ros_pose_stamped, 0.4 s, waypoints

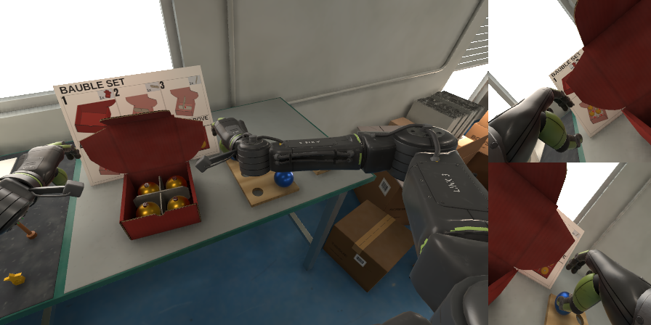R 611 -182 131, 57 -1 -82, 82 -2 57, 56, tips 15 11 124, 24 82 125, 6 82 125, -10 40 66, -21 39 60. L 643 193 139, 57 -9 -82, -81 13 -57, 56, tips 15 -12 124, 23 -82 125, 7 -82 125, -10 -40 66, -22 -39 60. Base. Camera 100 -33 533, 68 -29 -67, -40 -92 0
right_pose: {position: {x: 0.6108, y: -0.1821, z: 0.1307}, orientation: {x: 0.683, y: 0.666, z: 0.210, w: 0.215}}
right_gripper: {position: 0.0556}
right_thumb: {thumb_x: 0.0146, thumb_y: 0.0114, thumb_z: 0.1245}
right_index: {index_x: 0.0237, index_y: 0.0820, index_z: 0.1253}
right_middle: {middle_x: 0.0061, middle_y: 0.0821, middle_z: 0.1253}
right_ring: {ring_x: -0.0097, ring_y: 0.0402, ring_z: 0.0657}
right_little: {little_x: -0.0210, little_y: 0.0394, little_z: 0.0599}
left_pose: {position: {x: 0.6434, y: 0.1933, z: 0.1389}, orientation: {x: -0.617, y: 0.727, z: -0.228, w: 0.196}}
left_gripper: {position: 0.0557}
left_thumb: {thumb_x: 0.0148, thumb_y: -0.0115, thumb_z: 0.1240}
left_index: {index_x: 0.0234, index_y: -0.0824, index_z: 0.1252}
left_middle: {middle_x: 0.0065, middle_y: -0.0821, middle_z: 0.1254}
left_ring: {ring_x: -0.0098, ring_y: -0.0400, ring_z: 0.0661}
left_little: {little_x: -0.0215, little_y: -0.0390, little_z: 0.0598}
base: {forward: 0.0000, left: 0.0000, turn_left: 0.000}

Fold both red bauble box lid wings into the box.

right_pose: {position: {x: 0.6064, y: -0.1566, z: 0.1376}, orientation: {x: 0.679, y: 0.670, z: 0.210, w: 0.213}}
right_thumb: {thumb_x: 0.0147, thumb_y: 0.0115, thumb_z: 0.1238}
right_index: {index_x: 0.0237, index_y: 0.0819, index_z: 0.1253}
right_middle: {middle_x: 0.0058, middle_y: 0.0816, middle_z: 0.1256}
right_ring: {ring_x: -0.0098, ring_y: 0.0400, ring_z: 0.0656}
right_little: {little_x: -0.0217, little_y: 0.0395, little_z: 0.0594}
left_pose: {position: {x: 0.6337, y: 0.1717, z: 0.1382}, orientation: {x: -0.619, y: 0.727, z: -0.230, w: 0.191}}
left_gripper: {position: 0.0551}
left_thumb: {thumb_x: 0.0147, thumb_y: -0.0116, thumb_z: 0.1240}
left_index: {index_x: 0.0234, index_y: -0.0822, index_z: 0.1252}
left_middle: {middle_x: 0.0066, middle_y: -0.0820, middle_z: 0.1253}
left_ring: {ring_x: -0.0101, ring_y: -0.0401, ring_z: 0.0653}
left_little: {little_x: -0.0214, little_y: -0.0391, little_z: 0.0600}
